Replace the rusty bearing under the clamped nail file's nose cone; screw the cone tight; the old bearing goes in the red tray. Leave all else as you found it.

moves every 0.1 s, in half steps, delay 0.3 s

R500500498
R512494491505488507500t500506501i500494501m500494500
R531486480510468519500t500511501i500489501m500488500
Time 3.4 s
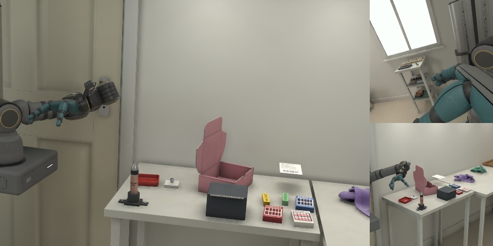C514 R403600647464546419408497539081t513490603i518589604m503590605e407609738

R550478470518450531500t500511501i500487501m500488500
R561472465520438537500t500505500i500496500m500495500
R570474465524432540500t500504500i500496500m500495500
R575476468523430542500t500506500i500497500m500498500
R582482473523430542500t501524499i500485500m500492500
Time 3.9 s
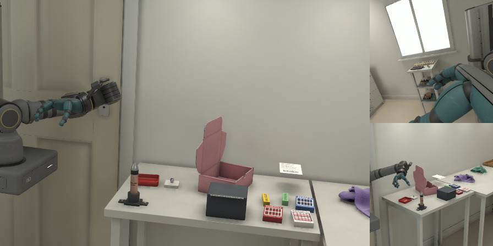C514 R410598643476549416403481517064t513501605i518577606m503578605e405607741

R586488481523430542500t500506500i500497500m500498500
R591496490523430542500t500495500i500503500
R595502499523430542500m500502500
R596508510521430542500
R596516520524430540500
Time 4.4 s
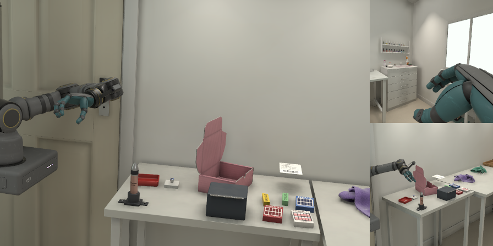C514 R427595638501560420418455464048t513511605i518571606m503573605e400599745

R593522531524430540500
R591528541524430540500
R587532551524430540500
R583536560523430542500
R577538569523430542500
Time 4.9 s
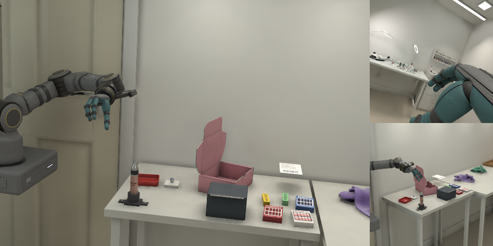C514 R448598643517576437463446425058t513504605i518574606m503574605e392587748

R571540574524430540500
R564538572522436538500
R553534565520444531500
R536524547515460524500
hold
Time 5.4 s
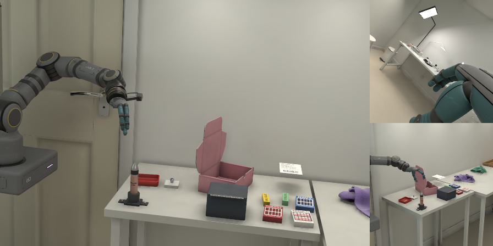C514 R464607658518590460521457412058t513504605i518574606m503574605e383571743

hold
hold
R500500498
hold
R501502496502506498500
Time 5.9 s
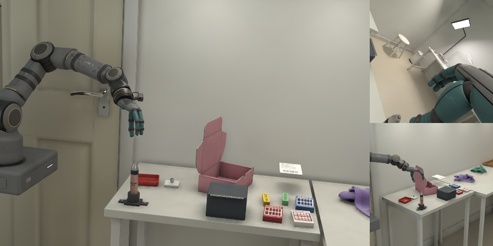C514 R469610665515594469540466415058t513504605i518574606m503574605e381565738

R502512490508524500500
R503524486516544500500
R506534483523558499500
R504538482525564499500
R504538480525564499500
R504538480525564499500
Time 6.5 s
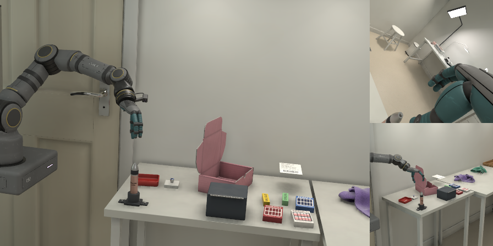C514 R469613663509596474522472407058t513504605i518574606m503574605e388569737

R504536480525564498500
R502536480527566498500
R502536482527566500500
R502534482525560499500
R501524488516540500500
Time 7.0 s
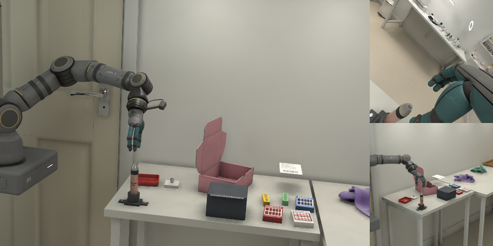C514 R470622660502599489476490403058t513504605i518574606m503574605e403577727

hold
hold
hold
hold
hold
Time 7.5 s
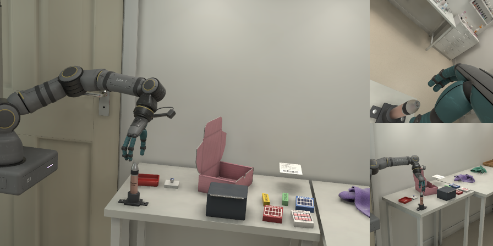C514 R470626658500600500450500413058t513504605i518574606m503574605e410582717

hold
R500498498
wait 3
R498518500t500502500i500499500m500497500
R498538500t500503500i500497500m500495500
R498556500m500495500
R498560500t500503500m500495500
R498554498t500503500i500497500m500495500
R498544500t500503500m500495500
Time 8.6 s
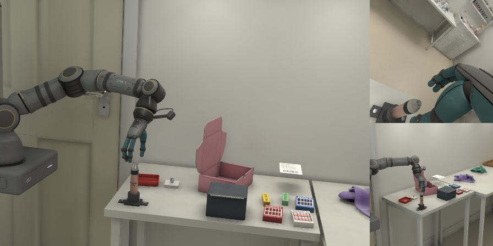C514 R470630658500600500451500413053t513506605i518573606m503571605e410583718

R500526498t500503500i500497500m500495500
Rt500503500i500496500m500495500
Rt500504500m500495500
Rt500504500i500495500m500495500
Rt500504500i500494500m500495500
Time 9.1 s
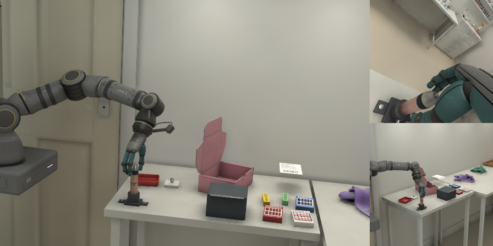C514 R470639658500600500450500413044t513510605i518569606m504563605e411586719

Rt500505500i500494500m500495500
Rt500505500i500493500m500495500
Rt500505500i500493500m500495500
Rt500505500i500493500m500495500
Rt499506500i500493500m500499500
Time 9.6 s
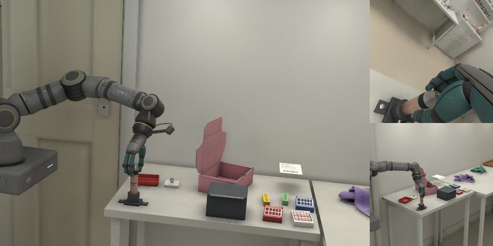C514 R470639658500600500450500413030t513515605i518561606m504556605e411586719

Rt499506499i500493499
Rt500506499i500498499
Rt501506499i500493498m500496499
Rt502516495i499486495m500492497
Rt503525490i499480492m500489495
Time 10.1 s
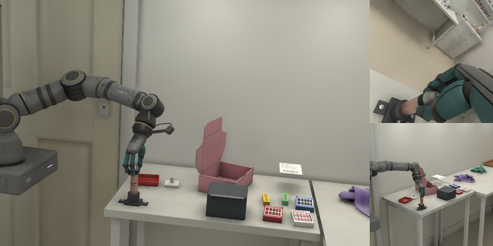C514 R470639658500600500450500413018t513523605i518553606m503553606e411586719

Rt503526489i499480491
R500500500500494500500i498481492
R498498500500480500500t503525490m501490496
R498498500500468500500
R498498502500460500500t504525490
R496500501500458500500
R496500501500458500500
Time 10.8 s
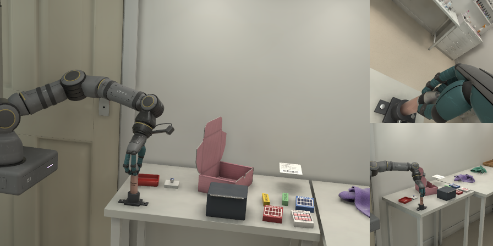C514 R470640658500600500456500410015t512524604i518551605m503552605e410584721

R498500502500456500500
R498498502500456500500
R498498502500456500500t498525490
R500500500500458500500e475472511
R500500500500456500500t495524490
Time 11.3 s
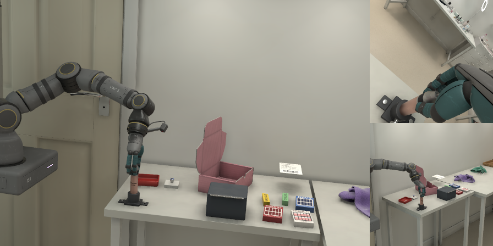C514 R470640658500600500485500401014t517524604i517552606m503550605e404578725

R500498500500456500500
R500498500500456500500t492524490i500479491
R500498500500456500500
R500498500500464500500t490523490
R500498502500476500500
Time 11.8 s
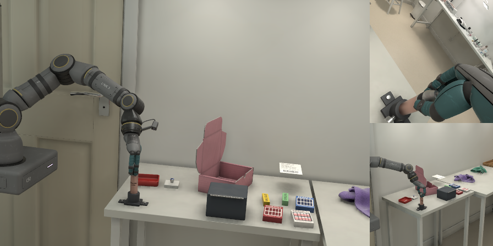C514 R469640658500600500516500401013t520525604i516553606m502549605e399571726

Rt489523490
R498500500
hold
Rt498523492i499480492m502488495
R495500497502498500500t500522492i499482492
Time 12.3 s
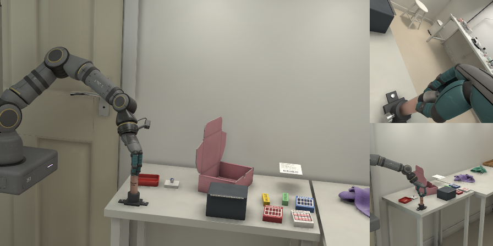C514 R470639659500600499535499406015t512525604i517553606m502552606e396567724

R493500496502482502500t501521493i501482493m501489495
R490500498502462502500t501521493i503483494
R492500498502438502500t501520493i501485494m500490495
R493502496502420500500t502520493i498487495
R493502496502412500500t502519494
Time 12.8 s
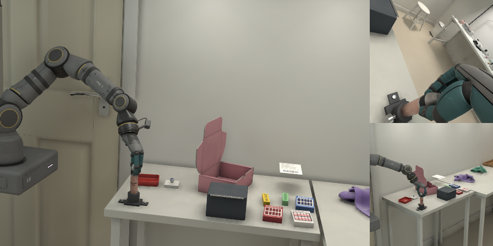C514 R470639659500600500540500408015t509524604i518551605m504552606e395565722

R493502496500410500500
R493500496500410500500
R493500494500408500500e462482387
R493498494500406500500e474496400
R495500495500402500500e487510411
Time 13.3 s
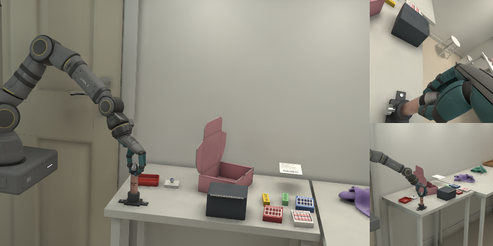C514 R470640659500600500584500445015t510524604i518551605m503552605e386554701

R495498493500390500500t501518494
R497500493502378498500
R498498491502372498500
R498500491502370498500
R500500492502368500500
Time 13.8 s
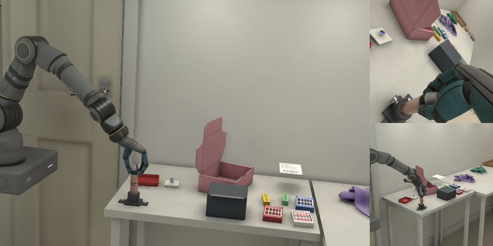C514 R470639659499600499599501514015t511524604i517552605m503552605e384556682

R500500492502368500500
R499500494502368500500
R499500494502386500500
R499500494500424500500m501492497
hold
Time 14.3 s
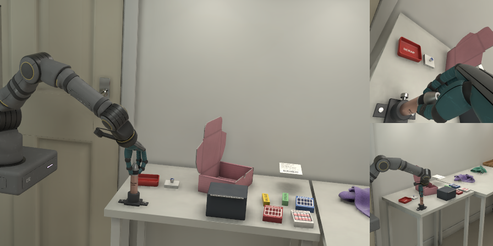C514 R469639659500600500546500589015t513524604i517552605m503551605e396572668

hold
hold
hold
R500500498
hold
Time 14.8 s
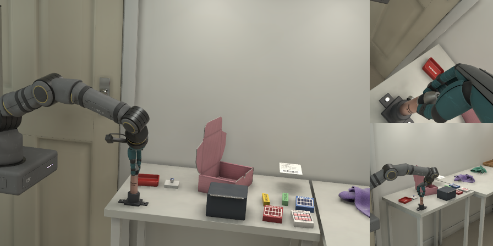C514 R469639659501600500505500600015t513524604i517552606m503552606e402581667

hold
hold
R500500500
hold
hold
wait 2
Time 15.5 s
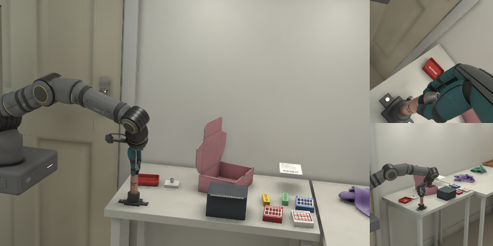C514 R469639659501600500505500600015t513523604i517551605m503551605e402580667

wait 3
R501500496500502500500t499517495i500487496m500493497
R501500494500504502500t499508498i500494498m500497499
R501500494500510502500t500499500i499500500m500501500
R501500494500518502500i499501500
R501500496500536500500t500498500i499501500m500501500
R501500496500556500500t500498500i500501500m500502500
R500500498502588500500t500496500i500503500m500504500
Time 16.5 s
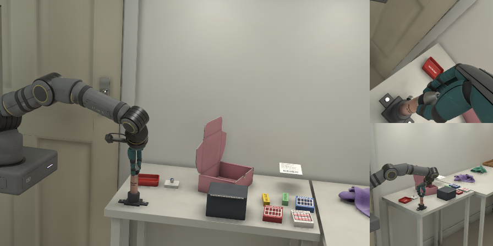C514 R469639659500600500509500600019t513522604i518554606m503553606e401580667

R498500498502616500500t500496500i500506499m500507499
R498498500500634500500t500498500i500506498
R498498500500642500500i500503499m500503500
R498500500498644500500
R498500498498640500500
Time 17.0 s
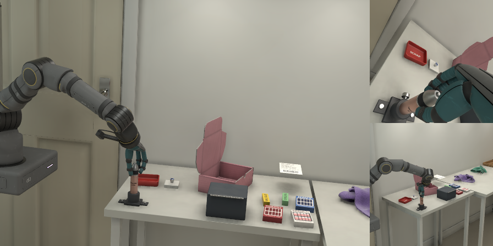C514 R470639659500600500567500574029t513518604i518560605m503559605e390565671

R498500498498626500500
R500498500498610498500
R502500500500598498500
R504500501500592498500
R504500499498592500500
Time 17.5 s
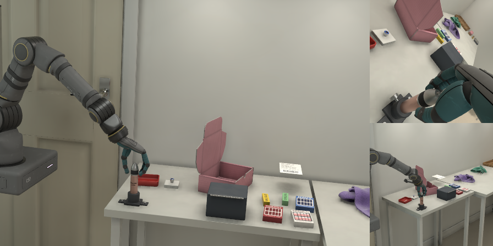C514 R469640658499600500599501487030t513518604i518560605m503560606e382553688

R502498498498592502500e548536630
R502496498496606501500
R504492499496622501500
R506492499494634501500
R506492499496640501500
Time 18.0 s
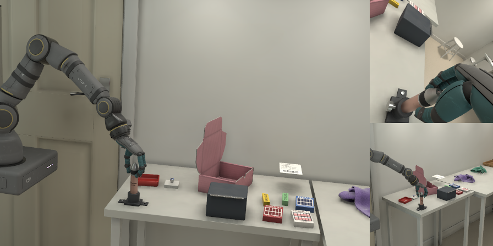C514 R469640658499600502568502427030t513518604i518560605m503560606e390557711

R504496501496642501500
R502500500498640502500
R498502502498606502500
R498502500500560502500
hold
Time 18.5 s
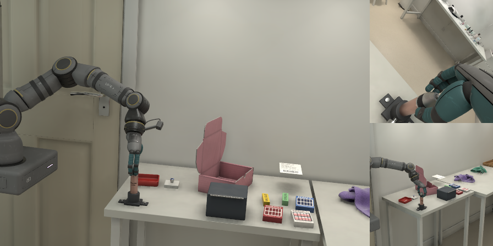C514 R470639658501600500475501403030t513518604i518560605m503560606e407580723

hold
hold
R500500498500498500500t500502500m500498499
R500500498500496500500t500506500i500496500m500494499
R500500498500494500500m500495500
R498500500500494500500t500505500i500496500m500496500
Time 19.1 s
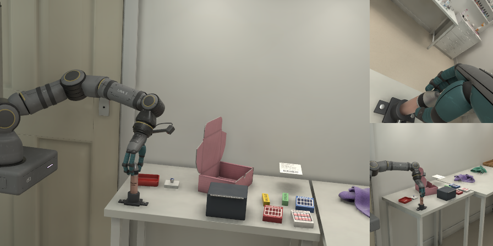C514 R470639658500600500450500413029t513518604i518560605m503560605e411586719

R498500500500490500500t500504500i500496500m500496500
R498498500500484500500t500499500i500496500
R500498498500466500500i500496500m501500500
R500498498500444500500t500508498i500497499m500498499
R500500500500412500500t501517495i500494498m500496498
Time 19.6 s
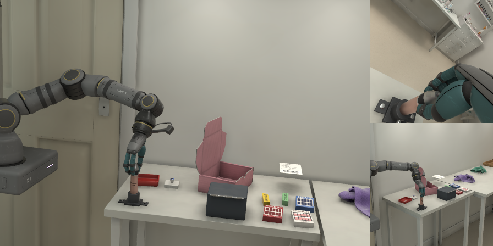C514 R470639658500600500456500410019t513523605i518555605m503554605e410584720

R498500500500384500500t501522492i500490496m500494497
R496500499500366500500t500518494i500491497m501494498
R497500497500362500500t500519494i499490497
R497502497500368500500t499518494
R497502497500378500500
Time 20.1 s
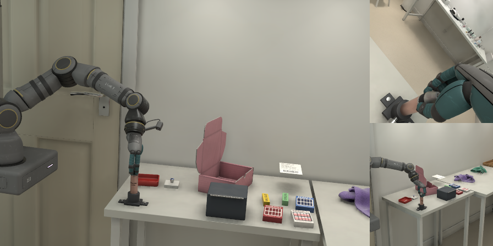C514 R470639659500600501518501402015t515526604i518553605m503553605e399570724

R497500497500388500500e440440367
R497498495500398500500
R497498495500404500500
R497498495500402500500
R499498494502386498500t497518493m500493497e493512404
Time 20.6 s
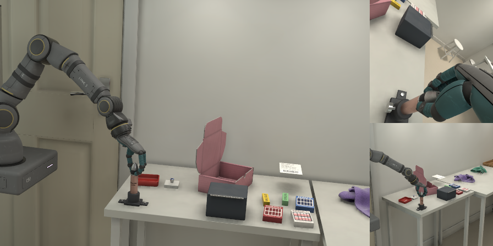C514 R470639659499600500587501451015t516526604i518554605m504554605e386554701

R499498494502372498500
R501498494505360497500
R501498494505358497500t497517494
R501500494504356499500
R501500494502356498500
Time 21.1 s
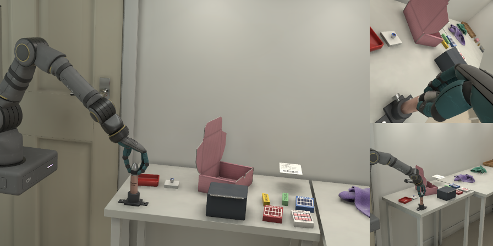C514 R469639659499600499595502532015t515526604i518554605m503554605e385556681

R503500495502356500500
R501500494502374500500
R501500494502418500500
Rt496518493
hold
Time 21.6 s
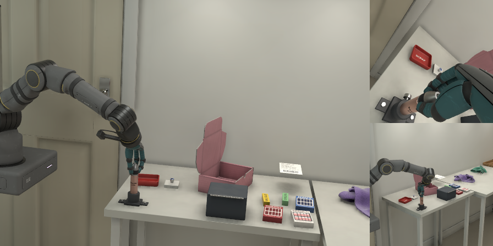C514 R469639658500600499522501598015t515526604i518554605m503553605e399576668

hold
hold
R500500500500500500500t496517494i500489496
hold
hold
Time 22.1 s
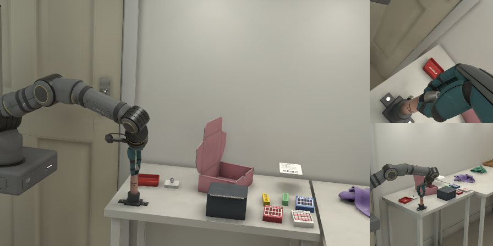C514 R469639658500600500505500600015t515526604i518554605m503554605e402581667

R502500498
Rt498512496i499494498m501494498
R502500498502502500500t500504499i500498499m500498499
R505500497502506502500t500499500i500501500m500501500
R503500497502510502500t500499500i500501500
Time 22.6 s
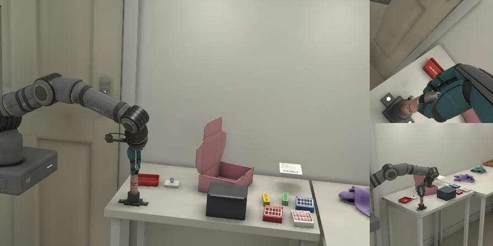C514 R469639658501600499505500600015t513526604i519553605m503554605e402581667

R502500498500520502500t500499500i500501500m500502500
R500500498500538500500t499498500i500502500m500502500
R500500498500560500500t499496500i500503500m500504500
R498498500500592500500i500503500
R498498500500618500500t500497500i499502500
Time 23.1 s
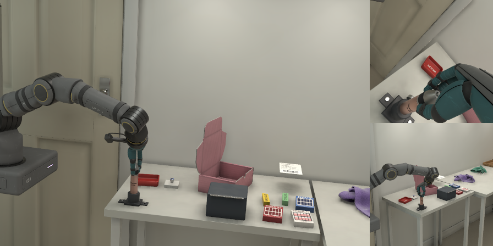C514 R470639658500600500515501599021t514523604i519556605m503557605e401578668

R498498500500636498500t500498500
R498498500500640498500
R498500500500642500500i499501500
R498500500500638500500
R500500500500626500500
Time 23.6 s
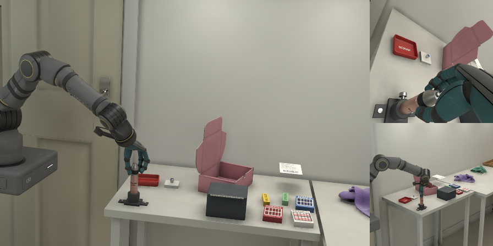C514 R470639658500600500582500557028t513519604i518559605m503560605e387560675

R500500500498612500500
R502500500498600500500
R504500501498596500500
R504498499498594500500e542524622
R504498499498598500500
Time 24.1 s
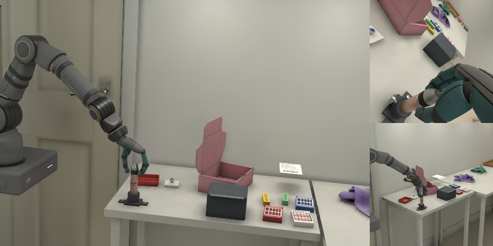C514 R469639658499600501596501471028t513519604i518560605m503560605e383553692

R505494497496612501500
R504492499496626501500
R504492499494638501500
R504494501494642501500
R502498500496644501500
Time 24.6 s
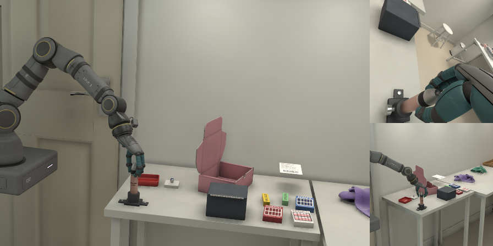C514 R469639658500600502549502413028t513519604i518560605m503560605e393562718

R502502500498632502500
R498504500500592502500
R498502500500548502500
hold
hold
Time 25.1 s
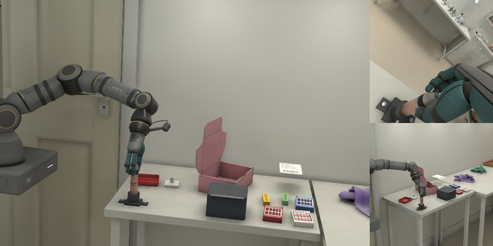C514 R470639658501600500456500410028t513519604i518560605m503560605e410585720

hold
R500500498500496500500t500503500i500498500m500497500
R500500498502494500500t500505500i500496500m500495500
R500500500502494500500m500495500
R498500500500494500500t500504500i500496500m500495500
R498500500500490500500t500499500i500496500m500496500
